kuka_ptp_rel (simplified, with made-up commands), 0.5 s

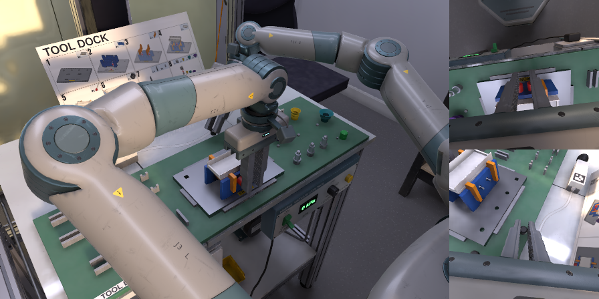R joints 108 24 -106 65 -28 78 -75, 680 -37 917, -25 66 -71, 94 33 -3, 15. L joints 124 20 -96 113 -59 84 -90, 453 19 925, 0 0 -100, -2 100 0, 22. Torso joints 461. Base. Camera 60 400 1485, 60 -46 -65, -60 -80 2

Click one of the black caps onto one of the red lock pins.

R: PTP_REL {A1 3.21, A2 -5.52, A3 -4.76, A4 -7.30, A5 3.87, A6 8.52, A7 17.21}
R: GRIP(0.0)
